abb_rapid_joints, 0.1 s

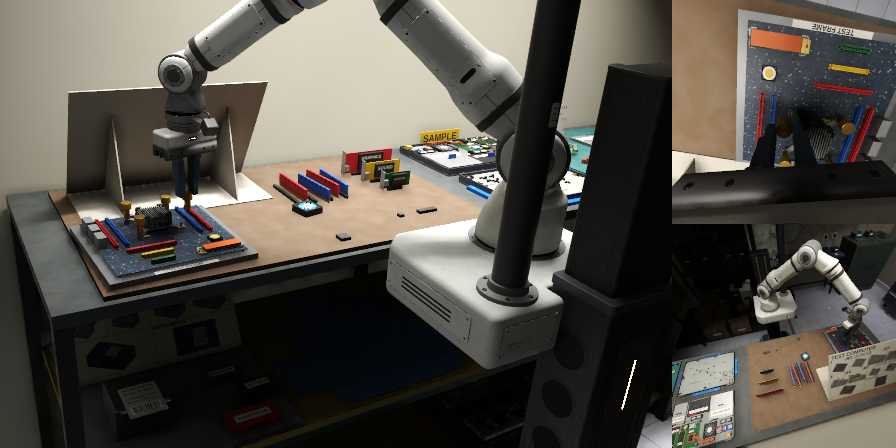R joints -47 43 85 -1 52 -149, 483 448 969, 1 0 -100, -28 96 -1, 18. Torso joints 554. Base. Camera -696 832 1430, 78 -48 -39, -50 -86 6
MoveAbsJ [-46.7,43.1,85.0,-0.5,51.9,-149.5], vmax, fine, tool0;
g_MoveTo 18.5;
Set_torso [554.1];
Set_base [0.0,0.0,0.0];

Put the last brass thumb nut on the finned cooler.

MoveAbsJ [-47.3,44.9,83.0,-0.1,51.8,-150.8], vmax, fine, tool0;
g_MoveTo 13.5;
